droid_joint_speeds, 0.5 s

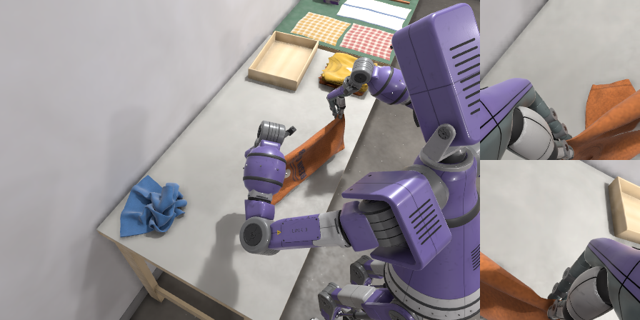R joints 63 44 -37 101 52 -96 29, 494 -237 167, -35 -3 -94, 93 8 -35, 0, tips 15 38 125, 21 51 126, 4 52 126, -12 48 122. L joints 61 37 -38 111 44 -105 49, 458 171 166, -35 -3 -94, -93 -8 35, 0, tips 16 -36 125, 21 -50 126, 5 -49 126, -12 -47 122. Torso joints 483. Base. Camera -52 651 1091, 50 -37 -78, -60 -80 0

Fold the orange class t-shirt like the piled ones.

[0.10, -0.16, -0.07, -0.35, -0.09, 0.12, -0.15, 1.00, 0.000, 0.000, 0.000, 0.000, 0.000, 0.000, 0.000, 0.000, 0.000, 0.000, 0.000, 0.000, 0.07, -0.09, -0.05, -0.32, -0.07, 0.15, -0.16, 1.00, 0.000, 0.000, 0.000, 0.000, 0.000, 0.000, 0.000, 0.000, 0.000, 0.000, 0.000, 0.000, 0.000, 0.000, 0.000, 0.000]
